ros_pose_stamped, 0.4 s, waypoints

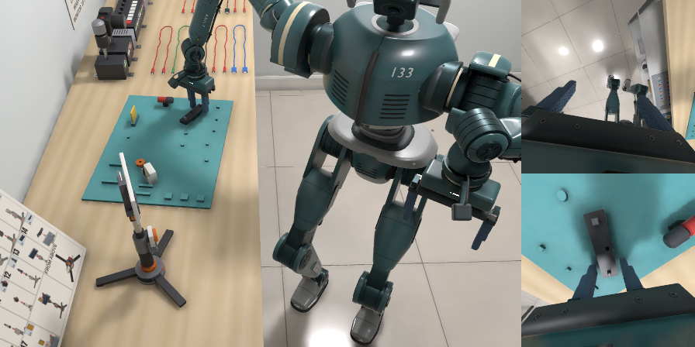R 16 -584 28, 0 0 -100, -2 -100 0, 42. L 387 253 353, 0 0 -100, 0 -100 0, 110. Base. Camera 1003 269 1025, -59 -37 -71, -53 85 0
right_pose: {position: {x: 0.0163, y: -0.5838, z: 0.0283}, orientation: {x: -1.000, y: 0.012, z: -0.001, w: 0.002}}
right_gripper: {position: 0.0418}
left_pose: {position: {x: 0.3870, y: 0.2528, z: 0.3532}, orientation: {x: -1.000, y: -0.001, z: 0.000, w: 0.000}}
left_gripper: {position: 0.1100}
base: {forward: 0.0000, left: 0.0000, turn_left: 0.000}

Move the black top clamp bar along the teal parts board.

right_pose: {position: {x: 0.0166, y: -0.5838, z: 0.0281}, orientation: {x: -1.000, y: 0.019, z: 0.000, w: 0.000}}
right_gripper: {position: 0.0018}
left_pose: {position: {x: 0.3868, y: 0.2528, z: 0.3536}, orientation: {x: -1.000, y: -0.001, z: 0.000, w: 0.000}}
base: {forward: -0.0005, left: -0.0001, turn_left: 0.000}
